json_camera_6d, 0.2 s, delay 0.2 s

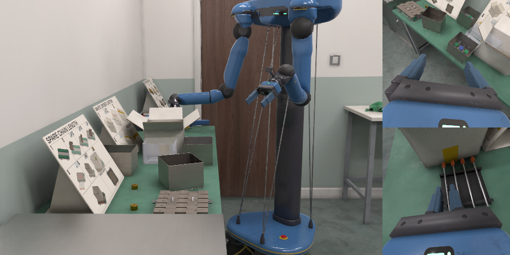R -105 4 2333, -3 78 -62, -100 0 5, 19. L 294 -114 1818, -69 66 -30, -52 -16 84, 94. Base. Camera 512, -1 -98 -19
{"right": {"position": [-0.105, 0.004, 2.333], "rotation": [-0.038, -0.624, -0.781, -0.999, 0.002, 0.047], "gripper": 0.019}, "left": {"position": [0.294, -0.114, 1.818], "rotation": [-0.502, -0.737, -0.453, -0.521, -0.160, 0.838], "gripper": 0.094}, "base": [0.000, 0.000, 0.000]}

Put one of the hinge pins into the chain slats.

{"right": {"position": [-0.105, 0.014, 2.322], "rotation": [-0.038, -0.624, -0.781, -0.999, 0.002, 0.047], "gripper": 0.019}, "left": {"position": [0.294, -0.114, 1.818], "rotation": [-0.501, -0.737, -0.453, -0.521, -0.160, 0.838], "gripper": 0.094}, "base": [0.000, 0.000, 0.000]}
